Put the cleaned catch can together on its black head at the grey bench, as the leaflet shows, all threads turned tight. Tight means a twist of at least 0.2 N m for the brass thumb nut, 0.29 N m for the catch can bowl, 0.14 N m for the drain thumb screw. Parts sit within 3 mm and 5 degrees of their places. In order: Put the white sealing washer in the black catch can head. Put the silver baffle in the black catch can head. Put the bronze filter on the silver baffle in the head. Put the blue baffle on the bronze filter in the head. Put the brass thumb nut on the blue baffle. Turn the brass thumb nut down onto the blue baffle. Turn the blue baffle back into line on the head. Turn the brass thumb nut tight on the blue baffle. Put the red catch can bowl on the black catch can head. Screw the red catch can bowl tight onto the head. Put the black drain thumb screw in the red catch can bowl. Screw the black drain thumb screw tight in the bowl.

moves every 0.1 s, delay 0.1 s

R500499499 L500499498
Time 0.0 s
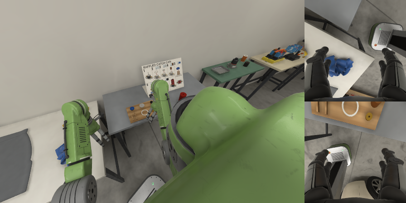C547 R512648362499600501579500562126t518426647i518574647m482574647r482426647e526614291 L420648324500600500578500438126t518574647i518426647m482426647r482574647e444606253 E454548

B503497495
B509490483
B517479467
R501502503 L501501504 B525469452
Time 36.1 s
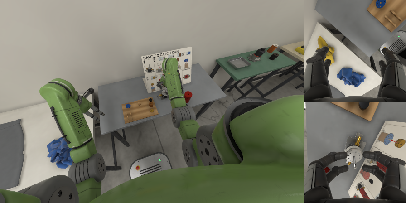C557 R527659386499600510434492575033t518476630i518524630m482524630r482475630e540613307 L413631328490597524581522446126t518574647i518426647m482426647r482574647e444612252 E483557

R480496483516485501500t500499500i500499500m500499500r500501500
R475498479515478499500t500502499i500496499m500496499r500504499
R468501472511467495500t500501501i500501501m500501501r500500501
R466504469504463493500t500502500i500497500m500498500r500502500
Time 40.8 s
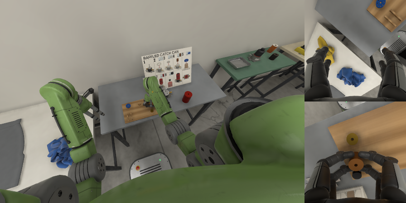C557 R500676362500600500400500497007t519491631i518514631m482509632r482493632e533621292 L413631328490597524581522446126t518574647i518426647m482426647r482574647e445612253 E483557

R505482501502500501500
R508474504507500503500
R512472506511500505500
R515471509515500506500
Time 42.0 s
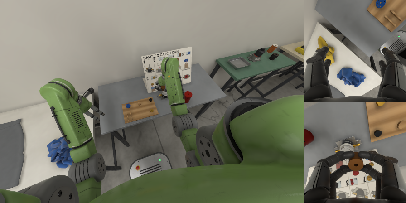C557 R523648382496598517400497496007t519491631i518514631m482509632r482493632e540613297 L413631328490597524581522446126t518574647i518426647m482426647r482574647e444612253 E483557

R517500515488500497500
R513505510492500498500
R507509506496500499500
R504507502
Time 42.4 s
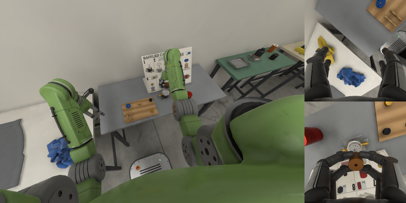C557 R530649388500600501400500496007t519491631i518514631m482509632r482493632e540603312 L413631328490597524581522446126t518574647i518426647m482426647r482574647e444612252 E483557

R501503500500500500500
hold
hold
hold
hold
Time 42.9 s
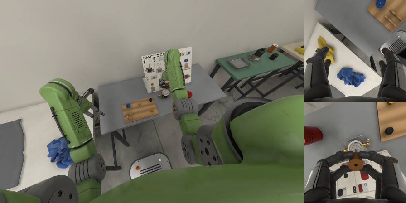C557 R530651388500600500400500496007t519491631i518514631m482509632r482493632e540604313 L413631328490597524581522446126t518574647i518426647m482426647r482574647e444612252 E483557

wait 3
R500499498
R500499497
R500500497
R500502498
R500504499
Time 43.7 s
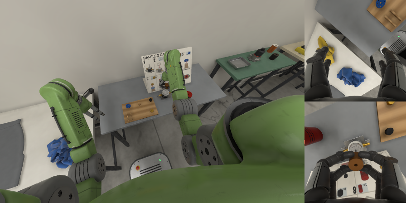C557 R530651388500600500400500496007t519491631i518514631m482509632r482493632e540604313 L413631328490597524581522446126t518574647i518426647m482426647r482574647e444612252 E483557

R500503499
R500503499
R500506499
R500499499
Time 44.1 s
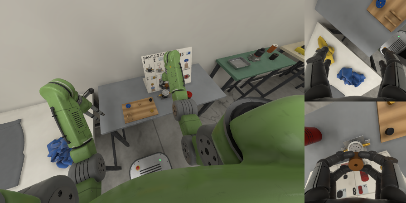C557 R530652388500600501400500496007t519491631i518514631m482509632r482493632e540605313 L413631328490597524581522446126t518574647i518426647m482426647r482574647e444612253 E483557

hold
R501499500
hold
hold
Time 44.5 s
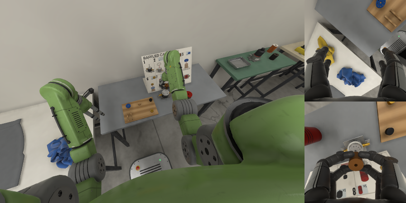C557 R530652388500600500400500496007t519492631i518514631m482509632r482493632e540605313 L413632328490597524581522446126t518574647i518426647m482426647r482574647e444612252 E483557

hold
hold
R500499500
hold
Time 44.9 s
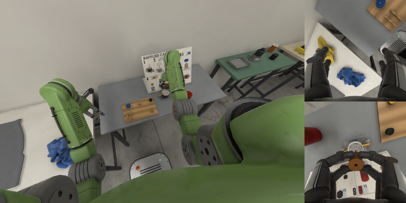C557 R530652388500600500400500496007t519492631i518514631m482509632r482493632e540605313 L413631328490597524581522446126t518574647i518426647m482426647r482574647e444612253 E483557

R499500500
R499500498
hold
R500499496
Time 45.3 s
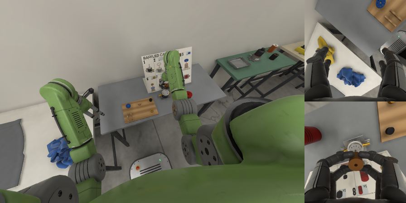C557 R530652388500600500400500496007t519492631i518514631m482509632r482493632e540605313 L413631328490597524581522446126t518574647i518426647m482426647r482574647e444612252 E483557

hold
R501499496
R501499497
R501499498
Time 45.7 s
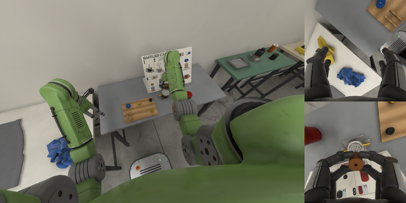C557 R530652388500600500400500496006t519492631i518514631m482509632r482493632e540605312 L413631327490597523581522446126t518574647i518426647m482426647r482574647e444612252 E483557

hold
R501500499
R500501498
R500502498
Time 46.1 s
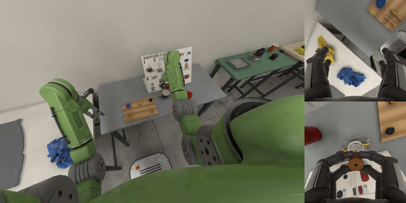C557 R530652388500600500400500496006t519492631i518514631m482509632r482493632e540605313 L413631327490597524581522446126t518574647i518426647m482426647r482574647e445612252 E483557

R500504497
R500505498
R500506498
R500505497
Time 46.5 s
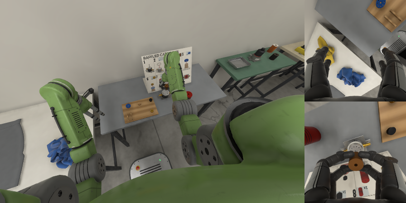C557 R530654388500600500400500496006t519492631i518514631m482509632r482493632e540606312 L413632328490597524581522446126t518574647i518426647m482426647r482574647e445612252 E483557

R500505497
R500506497
R500506497
R500505497
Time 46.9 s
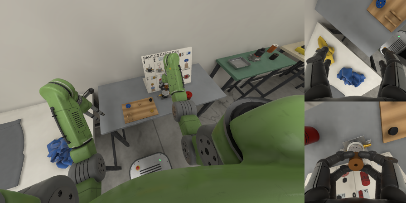C557 R530657388500600500400500496006t519492631i518514631m482509632r482493632e540607312 L413631327490597524581522446126t518574647i518426647m482426647r482574647e445612252 E483557

R500505497
R500506497
R500506497
R500506497
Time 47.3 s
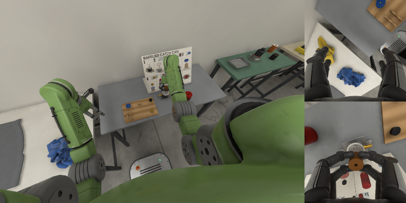C557 R530659388500600500400500496006t519492631i518514631m482509632r482493632e540608312 L413631327490597524581522446126t518574647i518426647m482426647r482574647e445612252 E483557

R500506497
R500506497
R500505497
R500505497
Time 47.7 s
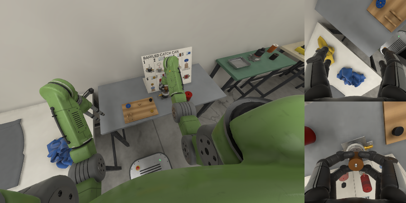C557 R530662388500600500400500496006t519492631i518514631m482509632r482493632e540610312 L413631327490597524581522446126t518574647i518426647m482426647r482574647e445612252 E483557

R500506497
R500506497
hold
hold
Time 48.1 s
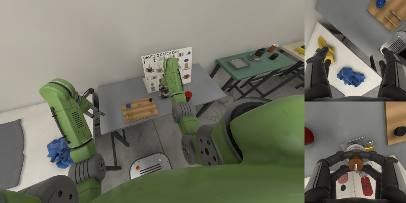C557 R530664388500600500400500496006t519492631i518514631m482509632r482493632e540611312 L413631327490597524581522446126t518574647i518426647m482426647r482574647e445612252 E483557

hold
R500499498
hold
hold
hold
R500499499
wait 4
Rt499503497i500493496m500492494r500507495
Rt499497498i500498498m500500496r500499497
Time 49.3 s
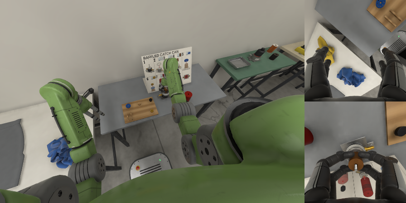C557 R530664388500600500400500496006t519492631i518514631m482509632r482493632e540611312 L413631328490597524581522446126t518574647i518426647m482426647r482574647e444612252 E483557

Rt499492499i500502499m500507498r500491498
Rt500492500i500504500m500509499r500489499
Rt500492501i500505501m500509500r500489500
Ri500504501m500507500
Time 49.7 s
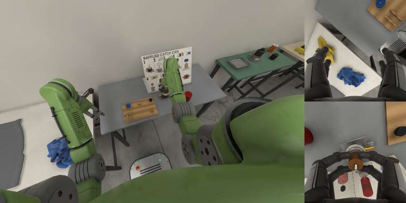C557 R530664388500600500400500496016t519484630i518516630m482515630r482485630e540611312 L413631328490597524581522446126t518574647i518426647m482426647r482574647e444612252 E483557

Rt500499500i500501500m500502500r500498500
hold
R500493498t500496500i500505500m500504500r500496500
R500485497t500492500i500508500m500508500r500492500
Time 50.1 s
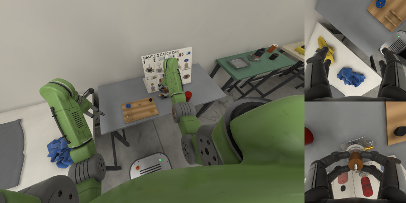C557 R530664388500600500400500496020t519482631i518518630m482519630r482481630e540611312 L413631328490597524581522446126t518574647i518426647m482426647r482574647e444612253 E483557

R499474497i500508500
R497466497501499500500
R488467494504499501500
R477476489507499502500
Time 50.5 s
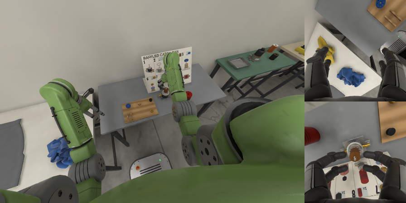C557 R529652388500600502400500496036t519474631i518526631m482526630r482474630e540607312 L413631328490597524581522446126t518574647i518426647m482426647r482574647e444612252 E483557

R467487485511498503500
R460494483514497504500
R456501480515496505500
R453505479515495506500
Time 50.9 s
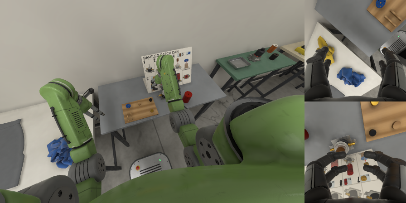C557 R514647382495598519400496492037t519473631i518526631m482527630r482473630e537612302 L413631328490597524581522446126t518574647i518426647m482426647r482574647e445612253 E483557

R450509479511494506500
R448512479506493506500
R447516479501492503500
R447519480496492501500
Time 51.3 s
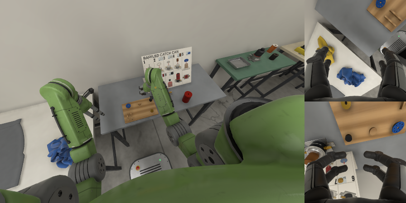C557 R492652374485594531402490482037t519474631i518526631m482527630r482473630e534621291 L413631328490597524581522446126t518574647i518426647m482426647r482574647e444612253 E483557

R450520481491493498500
R455520483487494494500e472486519
R458522485486495492500e468482523
R460523486486497491500e466481524
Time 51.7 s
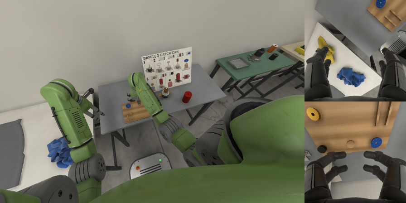C557 R471661366489598516404493474037t519474631i518526631m482527630r482473630e525620294 L413632328490597524581522446126t518574647i518426647m482426647r482574647e445612253 E483557

R466523487488498492500e468485520
R472520489492498494500e473488515
R479517491495498497500
R487511494
